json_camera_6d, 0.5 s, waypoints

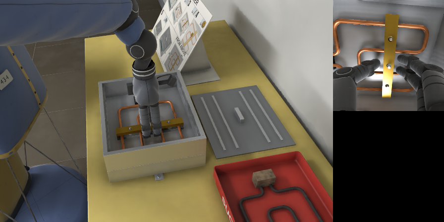R -50 41 1001, 4 77 64, 19 62 -76, 37, tips 0 -31 177, 15 29 178, -15 29 178. Camera 1580, -5 -76 -65
{"arm": {"position": [-0.050, 0.041, 1.001], "rotation": [0.981, -0.154, 0.120, 0.190, 0.618, -0.763], "gripper": 0.037, "thumb": [0.000, -0.031, 0.177], "index": [0.015, 0.029, 0.178], "middle": [-0.015, 0.029, 0.178]}}

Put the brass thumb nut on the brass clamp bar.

{"arm": {"position": [-0.065, -0.034, 0.968], "rotation": [0.981, -0.154, 0.120, 0.190, 0.618, -0.763], "gripper": 0.040, "thumb": [0.000, -0.032, 0.177], "index": [0.015, 0.030, 0.178], "middle": [-0.015, 0.029, 0.178]}}
